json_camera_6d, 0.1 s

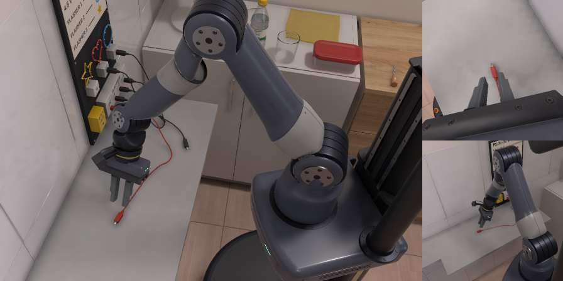R -225 144 1077, -21 88 42, -92 -32 21, 22. Base. Camera 990, 4 -65 -76
{"arm": {"position": [-0.225, 0.144, 1.077], "rotation": [-0.322, 0.349, -0.880, -0.924, -0.319, 0.212], "gripper": 0.022}, "base": [0.000, 0.000, 0.000]}

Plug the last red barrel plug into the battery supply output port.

{"arm": {"position": [-0.226, 0.148, 1.080], "rotation": [-0.323, 0.347, -0.880, -0.923, -0.321, 0.212], "gripper": 0.022}, "base": [0.000, 0.000, 0.000]}
